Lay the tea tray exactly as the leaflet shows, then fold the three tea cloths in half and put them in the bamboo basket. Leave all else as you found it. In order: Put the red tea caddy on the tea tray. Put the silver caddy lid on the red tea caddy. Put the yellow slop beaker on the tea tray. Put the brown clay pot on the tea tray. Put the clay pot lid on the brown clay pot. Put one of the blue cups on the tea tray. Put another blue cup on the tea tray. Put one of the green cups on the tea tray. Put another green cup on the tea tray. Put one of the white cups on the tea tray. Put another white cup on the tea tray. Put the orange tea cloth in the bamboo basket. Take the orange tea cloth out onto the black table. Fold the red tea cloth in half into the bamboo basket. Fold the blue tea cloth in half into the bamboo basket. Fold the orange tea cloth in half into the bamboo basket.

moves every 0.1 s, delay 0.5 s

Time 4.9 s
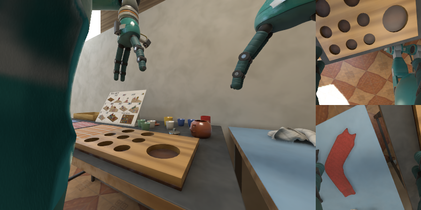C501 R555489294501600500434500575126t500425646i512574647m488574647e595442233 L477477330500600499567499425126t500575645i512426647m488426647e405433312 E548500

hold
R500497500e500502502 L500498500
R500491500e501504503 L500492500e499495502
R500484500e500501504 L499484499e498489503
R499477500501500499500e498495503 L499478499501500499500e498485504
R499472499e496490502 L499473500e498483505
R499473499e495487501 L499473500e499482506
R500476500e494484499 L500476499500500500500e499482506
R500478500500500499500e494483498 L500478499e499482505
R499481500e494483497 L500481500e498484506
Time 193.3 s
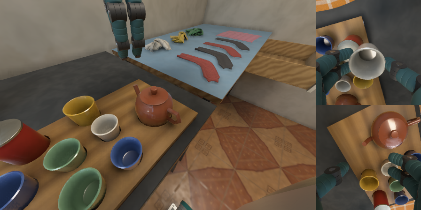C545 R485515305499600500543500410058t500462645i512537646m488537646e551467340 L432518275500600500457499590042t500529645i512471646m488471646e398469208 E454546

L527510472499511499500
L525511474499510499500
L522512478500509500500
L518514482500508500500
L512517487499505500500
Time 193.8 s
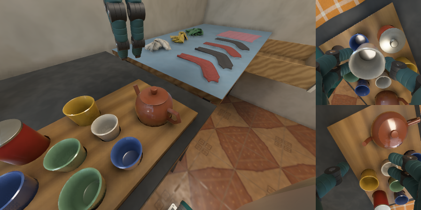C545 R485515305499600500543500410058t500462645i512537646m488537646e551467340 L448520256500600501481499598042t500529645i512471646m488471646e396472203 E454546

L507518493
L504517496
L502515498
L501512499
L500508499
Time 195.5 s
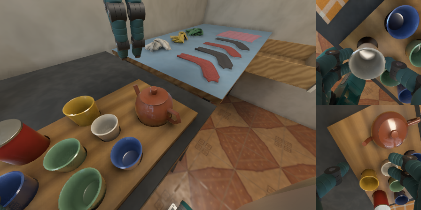C545 R485515305499600500543500410058t500462645i512537646m488537646e551467340 L462537242500600500498500600042t500529645i512471646m488471646e398484202 E454546

L500504500
L500505500
L500505500
L500505500
L500505500
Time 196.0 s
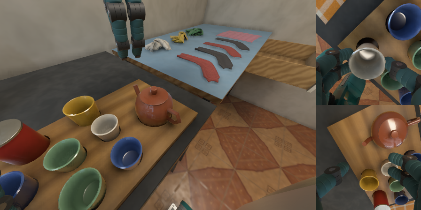C545 R485515305499600500543500410058t500462645i512537646m488537646e551467340 L462539242500600500498500600042t500529645i512471646m488471646e399486202 E454546

L500504500
L500504500
L500505500
L500505500
L500505500
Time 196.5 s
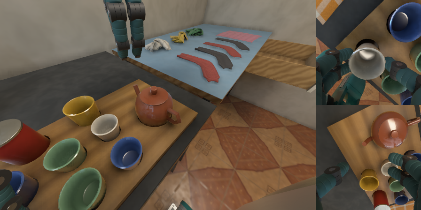C545 R485515305499600500543500410058t500462645i512537646m488537646e551467340 L462542242500600500498500600042t500529645i512471646m488471646e399488201 E454546

L500505500
L500504500
L500504500
L500505500
L500504500
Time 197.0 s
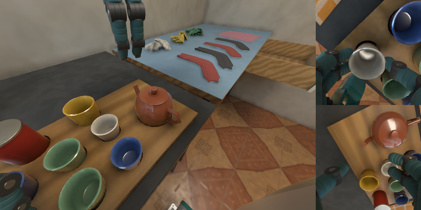C545 R485515305499600500543500410058t500462645i512537646m488537646e551467340 L462545242500600500498500600042t500529645i512471646m488471646e399489200 E454546

L500499500
L500499500
hold
hold
hold
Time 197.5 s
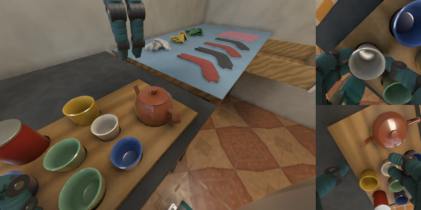C545 R485515305499600500543500410058t500462645i512537646m488537646e551467340 L462547242500600500498500600041t500529645i512471646m488471646e400490200 E454546

hold
L500500500t500494499i500505499m500506499
Lt500499500i500501500m500501500
Lt500501500i500499500m500499500
Lt500502500i500497500m500497500
Lt500503500i500496500m500496500
Lt500506500i500494500m500494500
Lt500507500i500494500m500494500
hold
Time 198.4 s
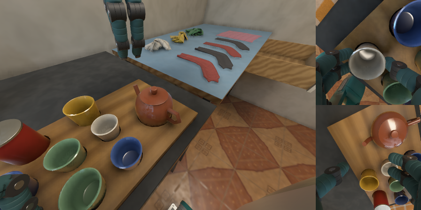C545 R485515305499600500543500410058t500462645i512537646m488537646e551467340 L462547242500600500498500600045t500531645i512469646m488469647e400490200 E454546

hold
hold
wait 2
L500495500
L500490500
L500485500
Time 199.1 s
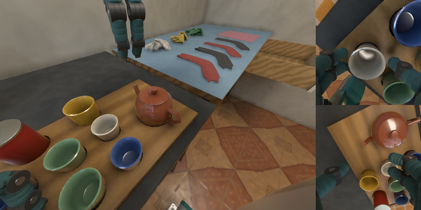C545 R485515305499600500543500410058t500462645i512537646m488537646e551467340 L462547242500600500498500600059t500539645i512463646m488462647e399490200 E454546

L500481500
L498475500
L494472499500499500500
L489475499500494500500
L484481500500489500500
L478485500500486500500
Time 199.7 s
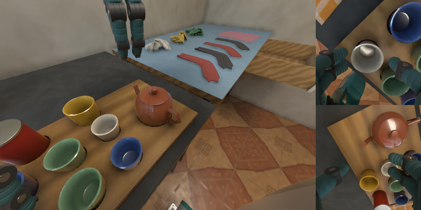C545 R485515305499600500543500410058t500462645i512537646m488537646e551467340 L462540242500600500498500600059t500539645i512463646m488462647e399487201 E454546

L474488500500484500500
L473489501500483500500
L473489501500484500500
L473489500500484500500
L474489500500484500500
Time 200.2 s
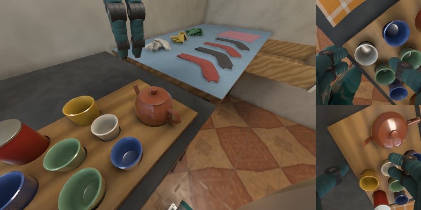C545 R485515305499600500543500410058t500462645i512537646m488537646e551467340 L455528242500600500484500599059t500539645i512462646m488462647e395478197 E454546

L476490500500485500500
L478491500500487500500
L480492500500489500500
L482493500500490501500
L484493500500490501500
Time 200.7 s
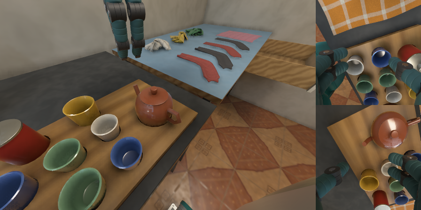C545 R485515305499600500543500410058t500462645i512537646m488537646e551467340 L440522242501600500454500589059t500539645i512462646m488462647e392472185 E454546

L487494500500492500500
L489495500500493500500
L491496500500494500500
L493497500500496500500
L495498500500498500500
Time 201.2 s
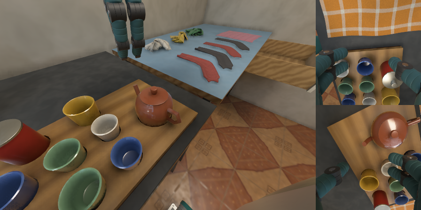C545 R485515305499600500543500410058t500462645i512537646m488537646e551467340 L429517242500600500436500577059t500539645i512462646m488462647e391468178 E454546

L497499500500499500500
hold
hold
E502500
E518500
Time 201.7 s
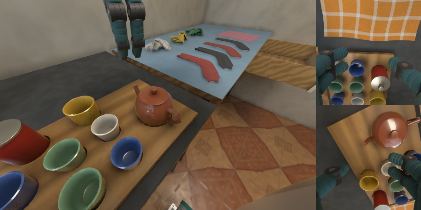C545 R485515305499600500543500410058t500462645i512537646m488537646e551467340 L424515242501600500429500570059t500539645i512462646m488462647e391467176 E454546

E547500
E581500
E609500
E623500
E620500
E600500
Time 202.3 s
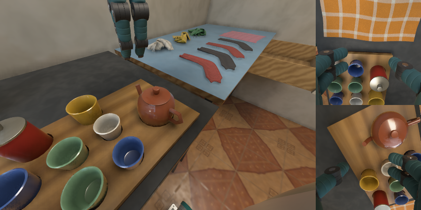C545 R487515306499600500542500409058t500462645i512537646m488537646e553467339 L424515244500600500430500571059t500539645i512462646m488462647e390467178 E458546

E567500
hold
hold
hold
hold
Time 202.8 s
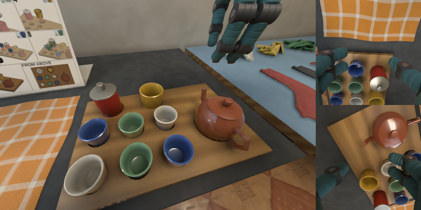C546 R525513303499600500489500401058t500462645i512537646m488537646e599464298 L440513283501600500477500597059t500539645i512462646m488462647e376464244 E493546

hold
hold
hold
B500501500
B500505500
L500500500 B500509500
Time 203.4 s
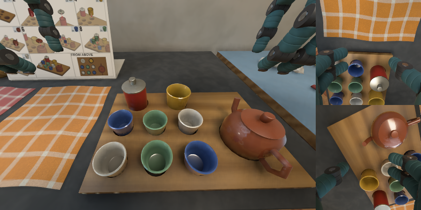C545 R540514295499600500467500406058t500462645i512537646m488537646e611466273 L452514294501600500499500600059t500539645i512462646m488462647e381466270 E500546

B500513500
B500517500
B500521501
B500524501
B500527500
B500530500
B500532501
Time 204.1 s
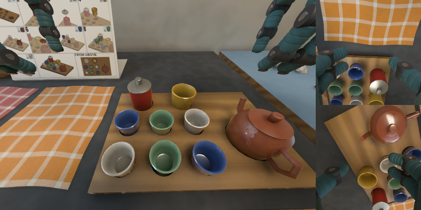C546 R542515292499600500468500405058t500462645i512537646m488537646e613466271 L454515291500600500498500600059t500539645i512462646m488462647e383466267 E500546

B500534501
B500536500
B500537500
B500537501
B500537501
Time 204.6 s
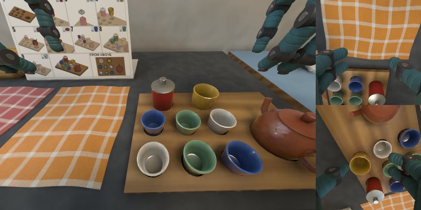C546 R539514293499600500467500406058t500462645i512537646m488537646e610466272 L452514292501600500499500600059t500539645i512462646m488462647e381466268 E500546

B501537500
B501536500
B500534501
B500532501
B500530500
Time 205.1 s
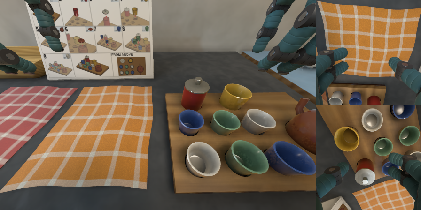C546 R538515294499600500468500405058t500462645i512537646m488537646e609467272 L450515292501600500498500600059t500539645i512462646m488462647e379467268 E500546

B500528500
B500525501
B500522501
B500518500
B500514500
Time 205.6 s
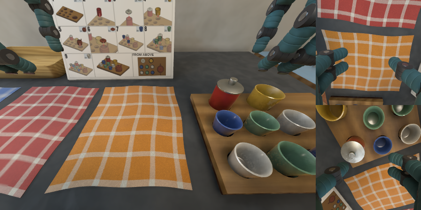C546 R540514293499600500467500406058t500462645i512537646m488537646e611466271 L453514292501600500499500600059t500539645i512462646m488462647e382466269 E500546

B500509500
B500505500
hold
hold
hold
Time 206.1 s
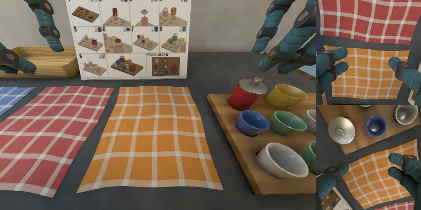C546 R542512291499600500467500406058t500462645i512537646m488537646e614464269 L455512290501600500499500600059t500539645i512462646m488462647e384464266 E500546

hold
hold
R497503500500498500500 L503504500t500496500i500504500m500505500
R494507500500496500500t500504500i500497500m500497500 L506508500i500503500m500503500
R490512501500495500500t500503500 L509512501t500497500m500503500
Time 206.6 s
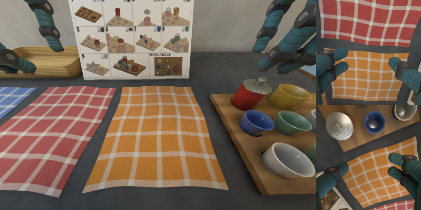C546 R541514294499600500469500405058t500462645i512537646m488537646e613466273 L454514291501600500497500600059t500539645i512462646m488462647e383466266 E500546

R487515501500493500500t500503500 L512516501t500497500i500502500m500502500
R483518501500491500500t500507499i500494500m500494500 L516520501t500493499i500506499m500506499
R480522501500489500500t500502500i500499500m500499500 L519523502t500498500i500501500m500502500
R477525501500487500500t500499500 L522527502t500501500i500501500
R477528502500487500500t500497500i500501500m500501500 L523529502i500499501
R481530501501489500500t500498500 L523529502m500499500
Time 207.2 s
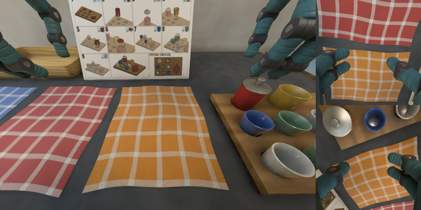C546 R538518294499600500475500403053t500465645i512535646m488535646e609469276 L457518291501600500497500600053t500535645i512465646m488465647e386469269 E500546

R486531501501492500500 L521528501
R492530500500496500500 L517527501
R497527500 L512526501
R499523500 L506523500
R500520500 L503521500500501500500
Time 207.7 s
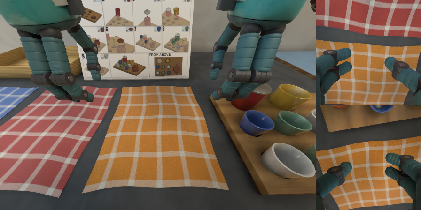C546 R526532294500600500497500400050t500466645i512533646m488533646e599479281 L468533292500600500497500600049t500534645i512467646m488468647e396480275 E500546

R500517500 L501517500
R500514500 L500514500
R500510500 L500509500
R500507500 L499507500
hold
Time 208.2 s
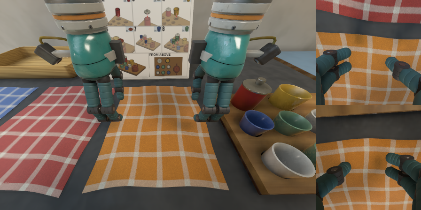C546 R523547294500600500502500400050t500466645i512533646m488533646e596486280 L475547293500600500497500600050t500534645i512467647m488467646e402488276 E500546

L500501500
hold
hold
R500500500
R500501500 L500501500
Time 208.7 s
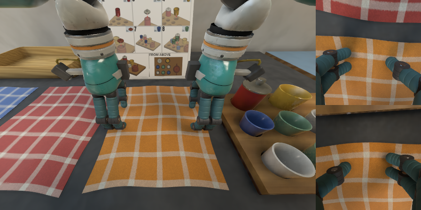C546 R524553294500600500502500400050t500466645i512533646m488533646e596489279 L475553293500600500498500600050t500534645i512467647m488467646e402490275 E500546

R500502500 L500503500
R500503500 L500504500
R500503500 L500503500
R500503500 L500503500
R500503500 L500503500
R500504500 L500503500
R500504500 L500504500
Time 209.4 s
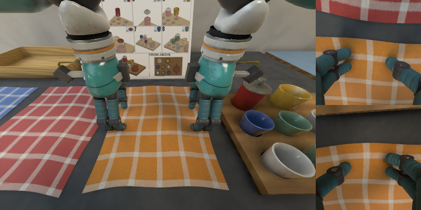C546 R523554294500600500502500400050t500466645i512533646m488533646e596489279 L475554293500600500498500600050t500534645i512467647m488467646e402491275 E500546

hold
Ri500500501
L500503501501500500500
Li500499501
Rt500504500i500497501m500496500 Lt500496501i500504501m500503501
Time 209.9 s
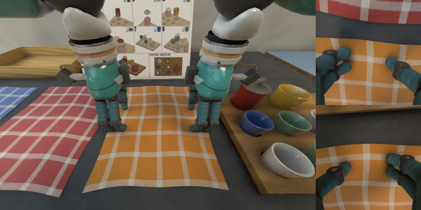C545 R525554293500600500500500400050t500466645i512533646m488533646e597489276 L477554293500600499500501600050t500534645i512467646m488468646e404491276 E500546

R500502500i500496500 Lm500504500
Rm500495500 L500502500t500495500i500505500m500505500
Rt500505500i500495500m500496500 Lt500494500m500505500
Rm500495500 Lt500494499i500505500m500505500
L500502501t500494500i500501500m500505500
Rt500505500m500496500 Lt500494500m500505500
Rt500505500m500496500 Lt500495500m500505500
Rt500505500m500496500 Lt500494500m500505500
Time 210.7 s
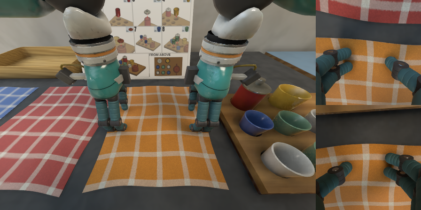C546 R523555294500600499502499400046t500467645i512532646m488529646e596490279 L475555293500600500498500600046t500532646i512468647m488471646e403491275 E500546

Rt500505500i500500501m500496500 Lt500494500
Rt500506500m500496500 Lt500494500m500501500
Rm500496500 Lt500494500
Rt500506500m500496500 L500503502t500494500
Rt500506500i500499500m500496501 Lt500494500
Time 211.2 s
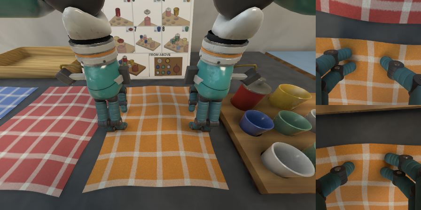C546 R523555294500600500502500400039t500472646i512531646m488524646e596490279 L475555293500600499498501600036t500525646i512469647m488474647e402491275 E500546

Rt500506499m500496500 Lt500494500m500501500
Rt500502499m500495500 Lt500494500i500501500
Ri500499500m500494500 Lt500493499i500501500
Rm500495500 L500502500t500492499m500501500
Rm500495500 Lt500492499
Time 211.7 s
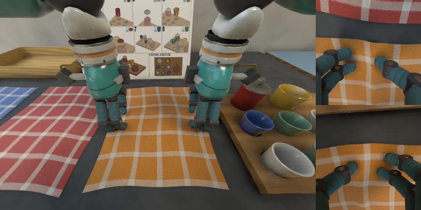C546 R523555295500600500502500400031t500477646i512532647m488518646e596490279 L475555293500600499498501600029t500516646i512468647m488474647e402491275 E500546

Rm500494500 L500503500t500494499
Lt500494500
Rt500506498i500495499m500495498 Lt500495498i500504500m500504499
Rt500517494i500487497m500487494 Lt500486492i500513497m500513496
Rt500526488i500479494m500479489 Lt500478485i500521495m500522493
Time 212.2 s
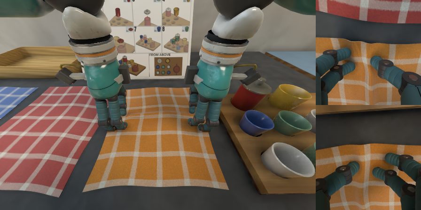C546 R523555294500600500502500400027t500478646i512531647m488513647e596490279 L475555293500600500498500600021t500509646i512468647m488473647e402491275 E500546

Rt500524488i500478494m500481490 Lt500478485i500524494m500521493
Rt500518491i500483495m500484492 Lm500516494
R501502500m500482492 L500503499t500486491i500515495m500515495
R501503500t500516492i500494499 Li500514495
R501504500t500517491m500480491 Lt500485491m500516495
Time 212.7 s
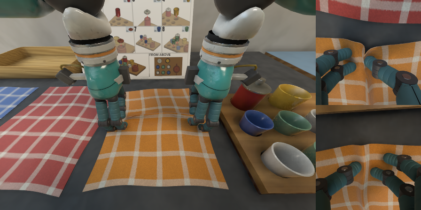C546 R523555294500600500502500400010t500488642i512526645m488504644e596490279 L475555293500600499498501600005t500497642i512471646m488480645e402492275 E500546

Ri500493498 L499504499t500485490i500515495m500516494
Rt500517490m500479490 Lt500484490
Rt500518490 Lm500517493
R501504500i500493497 Li500516494
R501503500 L499503499i500517494m500518493
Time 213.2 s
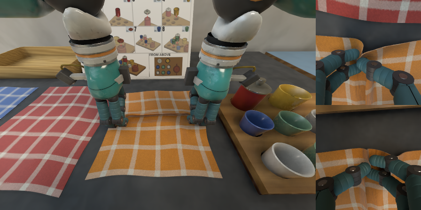C546 R523555294500600500502500400000t500495641i512509642m488503644e596490279 L476555293501600500498500600000t500492639i512479645m488484644e403491274 E500546

Ri500492497m500479490
Rt500519489
R501502500m500478489
Ri500492496 L499503498t500484488
Ri500491496 Lm500519492
hold
hold
hold
R501503500
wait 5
R501501500 L499501499
R501498500 L499498499
R501493500t500520488m500478488 L499494500i500517494
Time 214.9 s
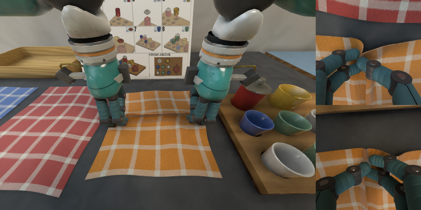C546 R523555295500600500502500400000t500495642i512509643m488503646e596490279 L476554293501600501498499600000t500492641i512480645m488484645e402491275 E500546

R501488500 L499489502m500515494
R500484500m500478488 L500485502500499501500t500488491
R500482500 L500482502499499501500
R500479501 L500479504
R500476503m500478488 L500477505i500517493
R500474505 L500474506
R500473506 L500473507
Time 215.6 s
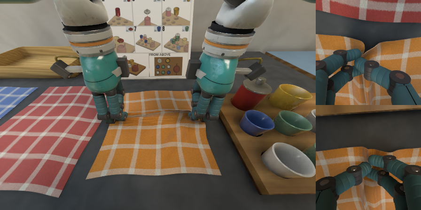C546 R523550294500600500502500400000t500495642i512508643m488502646e596487280 L475549294500600500497500600000t500489639i512481645m488490643e402489276 E500546

R500473506 L500473508
R500473506m500478488 L500474508
R500475506 L500475507
R500476506 L500477507
R500478506i500491496 L500479506
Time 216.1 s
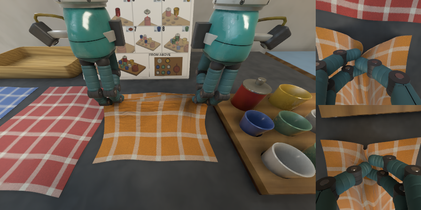C546 R523536296500600500502500400000t500495642i512508643m488502646e596480282 L475536297500600500497500600000t500490640i512481645m488491644e403482278 E500546

R500481505 L500481506
R500483504 L500483505e501483503
R500486503t500520489 L501485504e500478503
R500487503 L501488504e500483502
R500489503t500520488m500478487 L500490503
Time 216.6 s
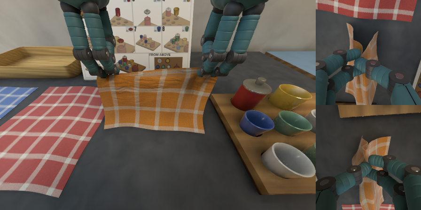C546 R523522300500600500502500400000t500496642i512508643m488501646e596472284 L475522301500600500497500600000t500489639i512481645m488491644e404474281 E500546

R500492502t500520488m500477487 L500492502
R500494502i500490496 L500494502
L500497501
hold
Ri500490495 L500500500
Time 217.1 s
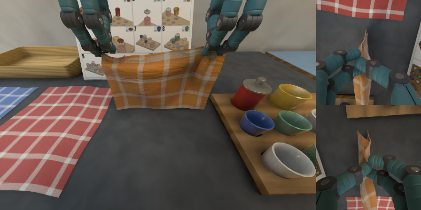C546 R523514302500600500502500400000t500496642i512508643m488502647e595468285 L475514303499600499497501600000t500489639i512481645m488491644e404466282 E500546

hold
hold
hold
hold
hold
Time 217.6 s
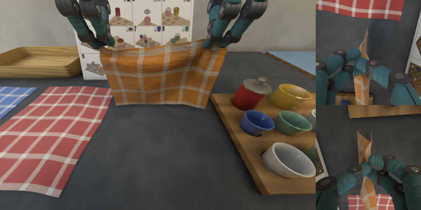C546 R523512302500600500502500400000t500496642i512508643m488502647e595467285 L475513303499600500497500600000t500489639i512481645m488491644e405465282 E500546

hold
hold
hold
hold
hold
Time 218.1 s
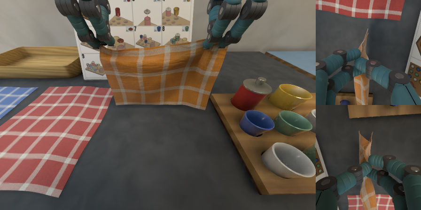C546 R523513302500600500502500400000t500496642i512508643m488502647e595467285 L475513303499600500497500600000t500489639i512481645m488491644e405465282 E500546

B500501500
B500503500
B500507500
B500511500
B501514500
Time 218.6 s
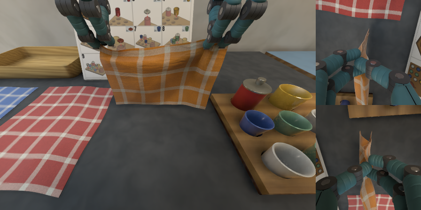C546 R523513302500600500502500400000t500496642i512508643m488502647e595467285 L475513303499600499497500600000t500489639i512481645m488491644e405465282 E500546

B501517500
B501520500
B500523500
B500526500
B501528500
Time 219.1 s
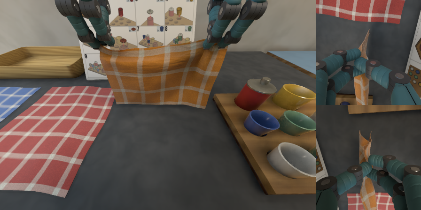C546 R522512302500600500500500400000t500496642i512508643m488502647e593467284 L474512304499600500499500600000t500489639i512481645m488491644e403464284 E500546

R499500500 B501530500
B501532500
B501533500
B501535499
B501537499
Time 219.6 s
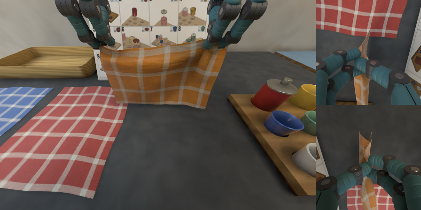C546 R517516299500600500502500400000t500496642i512508643m488502647e588471282 L469516301499600500497500600000t500489639i512481645m488491644e398468280 E500546

B501538500
B501538500
B502538500
B502538500
B501538500
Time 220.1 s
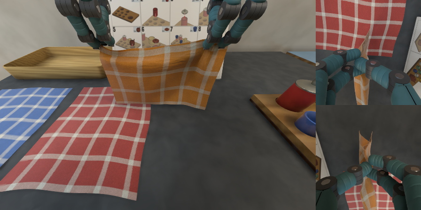C546 R520512302500600500502500400000t500496642i512508643m488502647e591467285 L472512304499600500497500600000t500489639i512481645m488491644e401465283 E500546

B501537500
B501536500
B501535500
B501534500
B501532500
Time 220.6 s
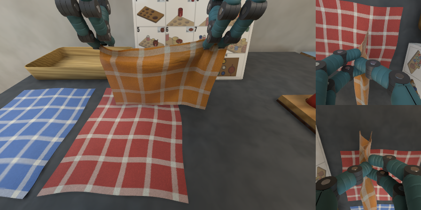C546 R521512301500600500501500400000t500496642i512508643m488502647e592466283 L473512303499600499498501600000t500489639i512481645m488491644e402464282 E500546

B501530500
B501527500
B501524500
B500522500
B500520500
